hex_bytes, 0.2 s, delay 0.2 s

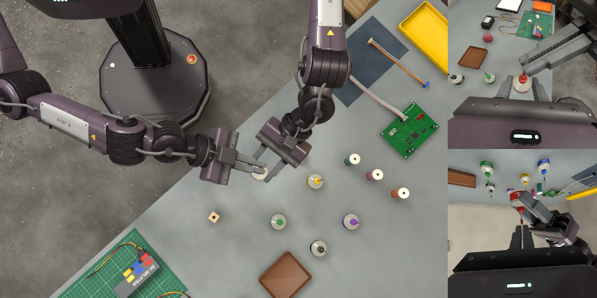R 77 766 77, 89 41 -20, 22 0 97, 4. L 87 828 77, -48 66 -59, -78 0 63, 41. Camera 994, 0 99 15, 100 0 0

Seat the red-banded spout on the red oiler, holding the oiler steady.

800800800800800800D71800800800800800800FCD
